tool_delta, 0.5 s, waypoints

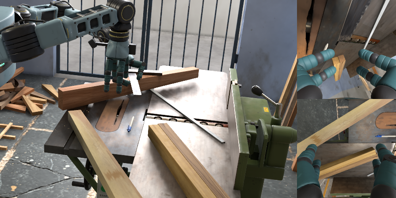R -57 554 1427, 0 100 0, 11 0 99, 112, tips 19 -66 131, 19 66 131, -19 66 131, -19 -66 131. L 0 708 1810, 53 76 -38, 83 -38 41, 39, tips 19 27 112, 19 -28 112, -19 -27 112, -19 27 112. Camera 818, 3 39 92, 100 -8 0

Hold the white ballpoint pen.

R499500501 L417460530544539535493t500496498i500508497m500507497r500493497
